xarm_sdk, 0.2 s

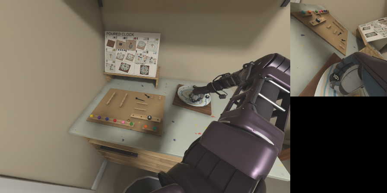R 312 -572 66, 6 4 -100, 82 57 7, 17, tips 13 24 104, 20 53 105, 5 53 106, -9 35 48, -18 34 43. Base. Head -34 44. Camera 119 -50 531, 60 -40 -69, -56 -83 0
arm.set_servo_cartesian([312.0, -571.8, 66.1, 176.0, 0.0, 124.8])
arm.set_gripper_position(175)
arm.move_thumb(12.9, 24.1, 104.1)
arm.move_index(20.2, 53.4, 105.1)
arm.move_middle(5.3, 53.2, 105.5)
arm.move_ring(-8.7, 34.5, 47.7)
arm.move_little(-17.9, 34.0, 43.5)
base.move(0.0, 0.0, 0.0)
head.move(-33.9, 43.6)

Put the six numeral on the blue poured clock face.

arm.set_servo_cartesian([312.3, -571.6, 65.8, 176.0, 0.0, 124.7])
arm.set_gripper_position(17)
arm.move_thumb(14.9, 48.4, 94.4)
arm.move_index(18.1, 41.3, 101.0)
arm.move_middle(4.8, 41.7, 100.8)
arm.move_ring(-8.4, 34.2, 47.8)
arm.move_little(-17.3, 33.4, 43.8)
base.move(0.0, -0.1, 0.0)
